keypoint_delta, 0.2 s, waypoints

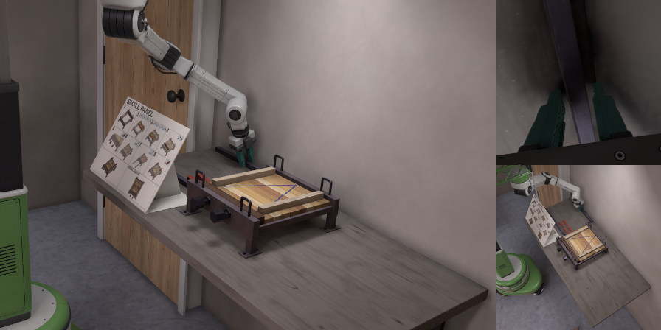R 64 817 2229, 25 95 20, 74 -32 59, 34. Base. Camera 842, 3 35 94, 100 -8 0

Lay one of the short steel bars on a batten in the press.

R500504500501501500501501500 B500500500
